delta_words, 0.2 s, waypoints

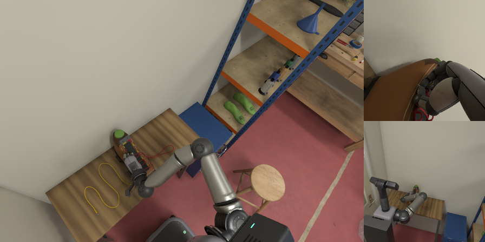R -105 921 333, -18 72 67, -56 -63 53, 0, tips 15 31 90, 16 45 92, 5 37 57, -8 35 51. Base. Camera 1043, 14 84 52, 99 -17 0

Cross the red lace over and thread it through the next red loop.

R left 3 down 1 near 2 tipnear 1 ccw 1 tipleft 1t500503499i500497499m500500500r500500500 B500500500
